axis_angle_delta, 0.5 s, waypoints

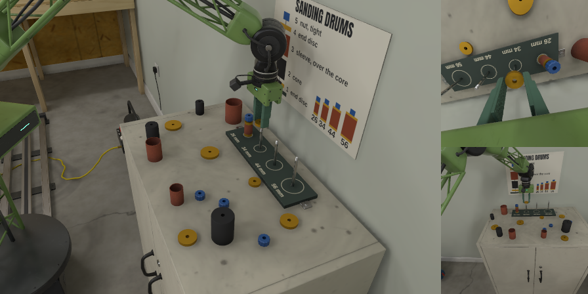R 1014 98 103, 0 0 -100, -57 82 0, 33. Base. Camera 1070 -783 656, -15 79 -59, 98 20 1

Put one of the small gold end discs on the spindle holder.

position: 0.5 0.4 -0.9; rotation: 0.58 -0.81 0.05 0.3; gripper: 2.4
base: 0.0 0.0 0.0
